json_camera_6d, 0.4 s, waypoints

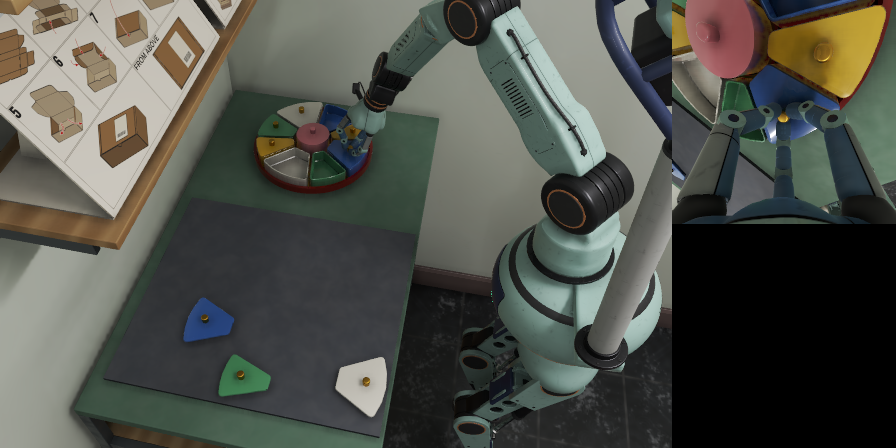R 38 -198 1616, -35 58 74, 92 35 17, 9, tips 0 -12 147, 10 5 146, -13 6 146. Base. Camera 1177, 0 -64 -77
{"arm": {"position": [0.038, -0.198, 1.616], "rotation": [0.156, -0.739, 0.655, 0.922, 0.346, 0.171], "gripper": 0.009, "thumb": [0.000, -0.012, 0.147], "index": [0.010, 0.005, 0.146], "middle": [-0.013, 0.006, 0.146]}, "base": [0.000, 0.000, 0.000]}

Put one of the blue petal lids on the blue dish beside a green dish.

{"arm": {"position": [0.038, -0.199, 1.614], "rotation": [0.156, -0.740, 0.655, 0.923, 0.346, 0.171], "gripper": 0.000, "thumb": [0.000, -0.013, 0.147], "index": [0.011, 0.005, 0.146], "middle": [-0.014, 0.006, 0.146]}, "base": [0.000, 0.000, 0.000]}
